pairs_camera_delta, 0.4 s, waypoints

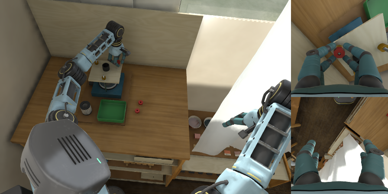R 310 128 633, -5 57 82, -51 -72 46, 112, tips 19 -66 131, 19 66 131, -19 66 131, -19 -66 131. L -159 -201 1159, -6 56 83, -59 65 -48, 16, tips 19 16 131, 19 -16 131, -19 -16 131, -19 16 131. Base. Camera 1052, 5 -56 -82

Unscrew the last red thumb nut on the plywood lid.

R: position x=+0 y=+0 z=+0 rotation rx=+0.1 ry=+0.0 rz=+0.0 | L: position x=-1 y=+0 z=+0 rotation rx=-3.5 ry=+35.4 rz=+51.6 thumb thumb_x=+0 thumb_y=+0 thumb_z=+0 index index_x=+0 index_y=+0 index_z=+0 middle middle_x=+0 middle_y=+0 middle_z=+0 ring ring_x=+0 ring_y=+0 ring_z=+0 | base forward=+0 left=+0 turn_left=+0.0
